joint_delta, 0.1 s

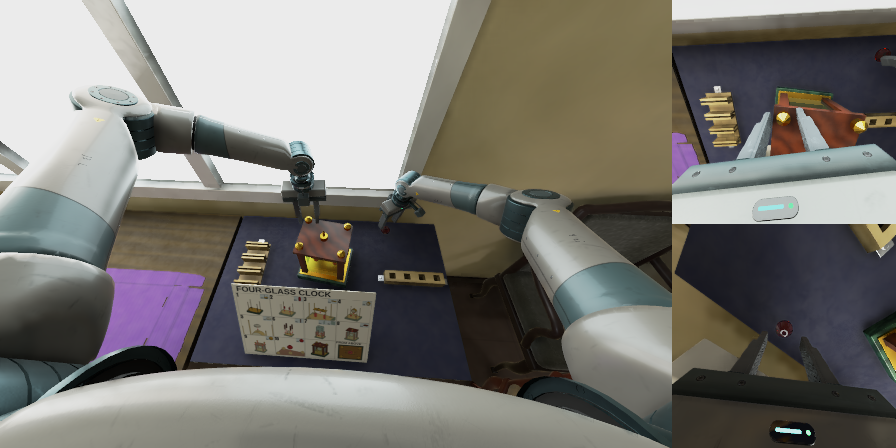R joints 66 24 -98 64 -105 57 12, 710 -179 855, 12 8 -99, -54 84 0, 60. L joints 90 26 -117 97 86 -63 -102, 596 131 1004, 0 0 -100, 11 -99 0, 46. Torso joints 920. Base. Camera 131 5 1635, 58 4 -81, 7 -100 0

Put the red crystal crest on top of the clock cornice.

L505502502504504496499500 B500500500
